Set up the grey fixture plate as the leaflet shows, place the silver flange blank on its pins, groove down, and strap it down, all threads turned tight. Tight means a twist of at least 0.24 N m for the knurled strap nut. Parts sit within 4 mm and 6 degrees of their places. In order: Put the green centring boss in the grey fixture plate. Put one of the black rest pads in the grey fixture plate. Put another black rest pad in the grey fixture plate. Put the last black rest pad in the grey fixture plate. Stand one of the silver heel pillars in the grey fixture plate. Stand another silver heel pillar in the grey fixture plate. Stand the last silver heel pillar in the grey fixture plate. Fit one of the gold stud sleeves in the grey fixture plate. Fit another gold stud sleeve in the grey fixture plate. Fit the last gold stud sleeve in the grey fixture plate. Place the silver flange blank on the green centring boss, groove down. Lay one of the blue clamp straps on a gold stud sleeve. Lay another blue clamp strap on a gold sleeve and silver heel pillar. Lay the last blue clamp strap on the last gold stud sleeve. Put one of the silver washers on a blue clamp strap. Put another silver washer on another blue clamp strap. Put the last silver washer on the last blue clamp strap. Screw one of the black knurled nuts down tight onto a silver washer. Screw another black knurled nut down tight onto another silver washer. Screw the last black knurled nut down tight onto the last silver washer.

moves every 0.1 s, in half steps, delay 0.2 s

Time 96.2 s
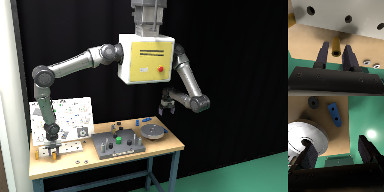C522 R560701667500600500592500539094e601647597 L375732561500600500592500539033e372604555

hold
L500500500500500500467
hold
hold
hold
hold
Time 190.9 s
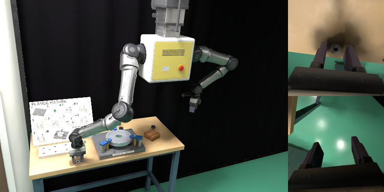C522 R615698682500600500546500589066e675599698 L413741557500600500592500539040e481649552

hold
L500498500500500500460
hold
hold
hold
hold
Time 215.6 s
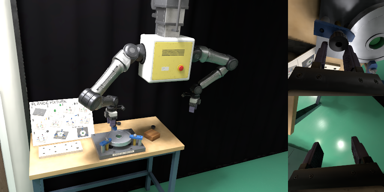C522 R615698682500600500546500589066e675599698 L457711629499600499548500412038e434634557

L512502524
L455500496
L424500469
L441500465
L488498476
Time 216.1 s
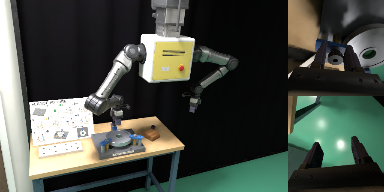C522 R616698682500600500545500589066e675599698 L464712634500600499548499412039e440641560

L545500506
L573502532e556556515
L559502535
L512502524
L455500496
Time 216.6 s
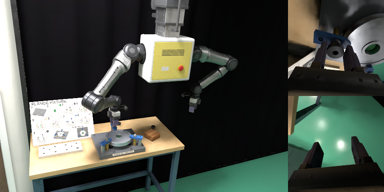C522 R614698682500600500546500589066e675599698 L464711633499600500548500412039e440640559

L424500469
L441498465
L488498476
L545500506
L575502533
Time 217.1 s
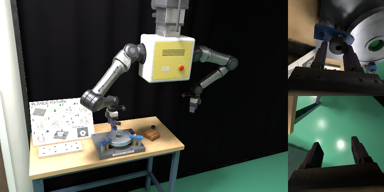C522 R615698682500600500546501589066e675598698 L457712630500600499548499412038e435635558

L559502537
L512502524
L453500495e478482496
L424500469
L443498465
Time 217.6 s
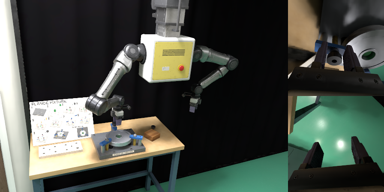C522 R615698682500600500546500589066e675599698 L466712635500600499548500412038e441643561

L488498476
L545500506
L575502533
L559502537
L510502523
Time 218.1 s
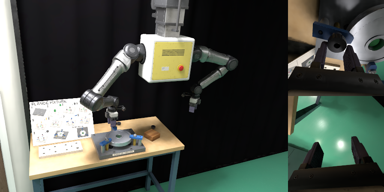C522 R614698682500600500546500589066e675599698 L459712630499600500548500412038e438637557

L453500495
L424500469e455448478
L443498465
L490498477
L545500506
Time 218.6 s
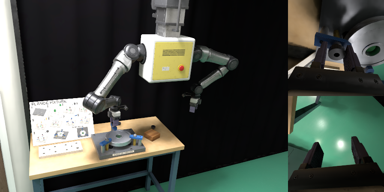C522 R615698682500600500545500589066e675598698 L460712632500600499548499412038e437638559

L574502530
L557502537
L512502526
L455500496
L424498469e455450477
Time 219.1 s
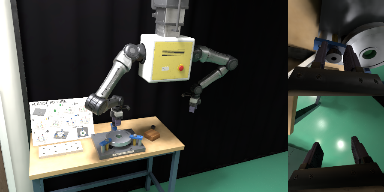C522 R615698682500600500546500589066e675599698 L467712635499600500548500412038e442643560

L441498465
L486498475
L543500506
L575502533
L564502539
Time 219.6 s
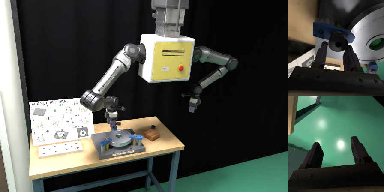C522 R615698682500600500546500589066e675599698 L457712629499600499548500412038e437635556

L517502528
L455500496
L422500468
L435498462e468450473
L478498472
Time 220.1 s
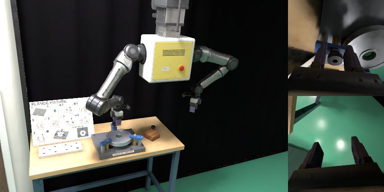C522 R616698682500600500546500589066e675599698 L465713635501600499548499412039e441642560

L519500501
L534500524
L532500523
L512500509
hold
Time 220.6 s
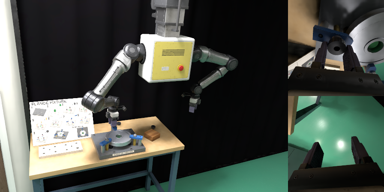C522 R615698682500600500546500589066e675599698 L460712631499600499548500412038e439638558

hold
hold
hold
L500500500500502500492
L500500500500506500500
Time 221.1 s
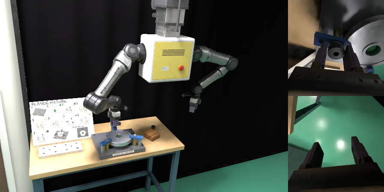C522 R615698682500600500546500589066e675599698 L462712632499600499548500412038e440640559

L500500500500514500500
L500500500500528500500
L499500502500564500500
L499500502500600500493
L497500501500616500500e430472542
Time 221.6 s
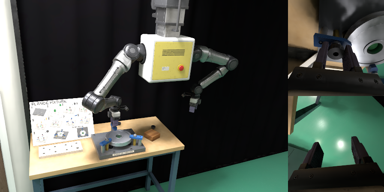C522 R615698682500600500546500589066e675599698 L462712632499600499538500407035e437639560

L497500501498612499500
L500500500501572498500
L500500500501530498494
hold
L500500500500502500493
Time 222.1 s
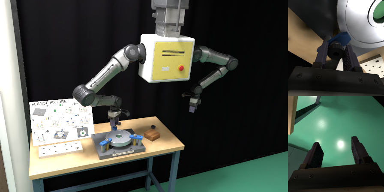C522 R615698682500600500546500589066e675599698 L462713632499600500455500411035e423633569

hold
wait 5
L500500500500524500500
L500500500500542500500
L498500499500532500500
hold
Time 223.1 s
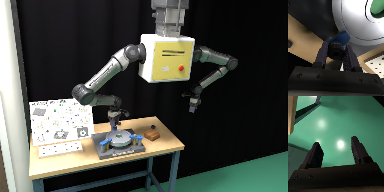C522 R615698682500600500546500589066e675599698 L462713632500600500443500418035e421632570

L500500500500502500500
hold
L500500500500502500515
hold
hold
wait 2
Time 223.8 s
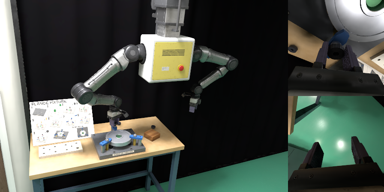C522 R615698682500600500546500589066e675599698 L462713632500600500436500423034e420631572

hold
L500496500
L500478500
L501458503500498500500
L500454517500488500500
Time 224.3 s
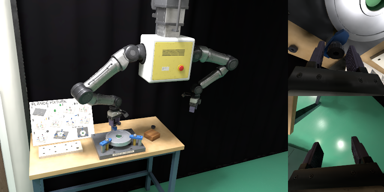C522 R615698682500600500546500589066e675599698 L462712632500600500435500424049e419631572

L503460537500476500500e510518508
L507476571500460500500
L510492598500444500500
L510504615500434500500
L511514618500430500500
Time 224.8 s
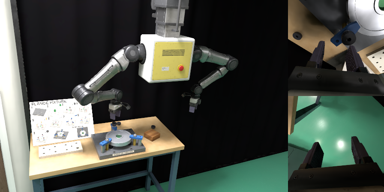C522 R615698682500600500546500589066e675599698 L463702643500600500454500411049e421634574

L510526615500432500500
L509540611500434500500e585576581
L509560600500440500500
L508578585500450500500
L505590560502466501500
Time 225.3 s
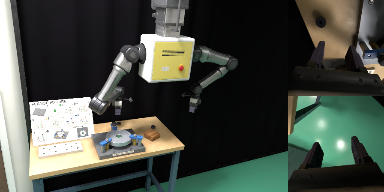C522 R615698682500600500546500589066e675599698 L465709674500600500516500401049e440658593

L502592535501480503500
L500576511501490503500
L499550502
L498526499
L498508499
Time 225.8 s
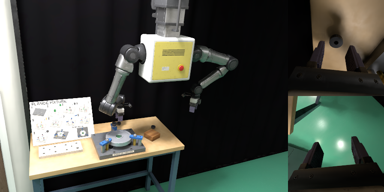C522 R615698682500600500546500589066e675599698 L466731686500600500539500408049e454666607

hold
hold
L501518498
L501534498
L500534500
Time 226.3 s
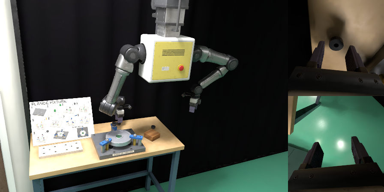C522 R615698682500600500546500589066e675599698 L466733686499600500539500408049e454666607

L500524500
L500514500
hold
hold
hold
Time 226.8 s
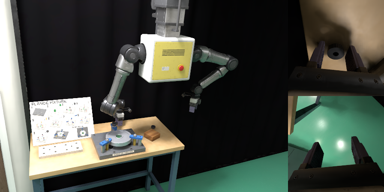C522 R615698682500600500546500589066e675599698 L466740685499600500538500408049e456667609

L500500500501500498460
L500500500499500497460
L498500499500500500460
L500498500500500500460
L500500500500500500464
hold
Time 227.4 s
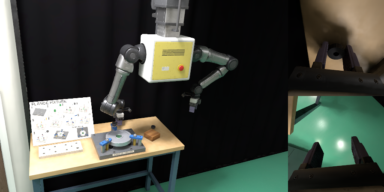C522 R615698682500600500546500589066e675599698 L466740685500600500538500408035e456667609

L499498502
L500496500
L500486500
L501470498
L502448494500496500500e496498481
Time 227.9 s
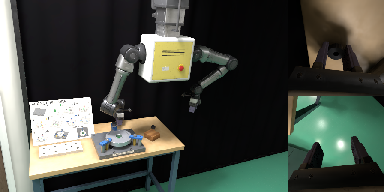C522 R615698682500600500546500589066e675599698 L466739685500600500538500408035e455667609

L505424487500492500500e496496471
L511408472500484500500e497496458
L518406453498476499500e505494446
L527414435498466499500
L534426423497458501500
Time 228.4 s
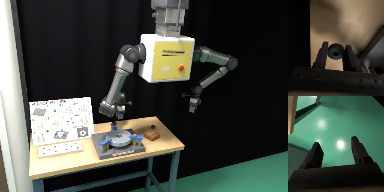C522 R615698682500600500546500589066e675599698 L468721681500600501547501411035e454666602

L536442411497452501500
L539454404500448500500
L543464399500444500500
L544472397498444499500e579466393
L544480397498444499500e584454393
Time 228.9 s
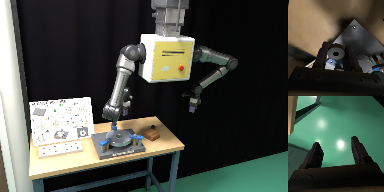C522 R615698682500600500546500589066e675598698 L477704658500600500579500438035e463663581

L544486395499442502500e584440391
L544490395499442502500e586426394
L544494395500444500500e587410401
L544498395500444500500
L543502394500444500500
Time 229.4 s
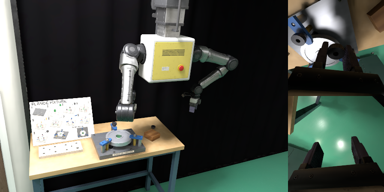C522 R615698682500600500546500589066e675599698 L489699630500600500599500488035e485649552

L540506402500448500500
L536514417500454500500e500420451
L526520443500468500500e425464467
L508526467500484500500e426494487
L503522486498494499500e468506499
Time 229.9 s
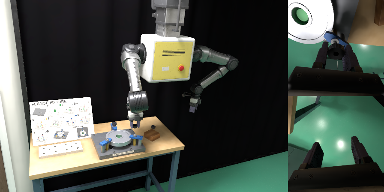C522 R615698682500600500546500589066e675599698 L500702605500600500594500534035e501622532

Le493506502
hold
L497500501500500500500
hold
L500506500
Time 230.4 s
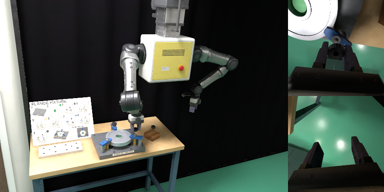C522 R615698682500600500546500589066e675599698 L500705602500600499592500539035e492622530

L500516500502500501500
L500520500
L500518500502500501500
L500516500
L500514500
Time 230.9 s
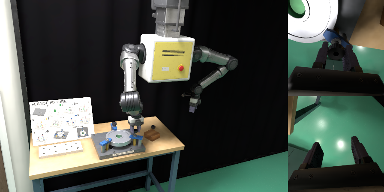C522 R615698682500600500546500589066e675599698 L500708602500600500592500539035e492623531

L500510500
hold
hold
L499502502500548500500
L499502502500598500500
